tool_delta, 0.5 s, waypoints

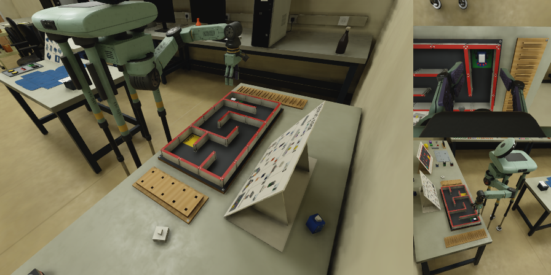R 113 466 1049, 1 100 0, 57 0 82, 75. Base. Camera 1382, -5 64 77, 100 7 0

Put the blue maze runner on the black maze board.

R500500459501501501545 B500500500
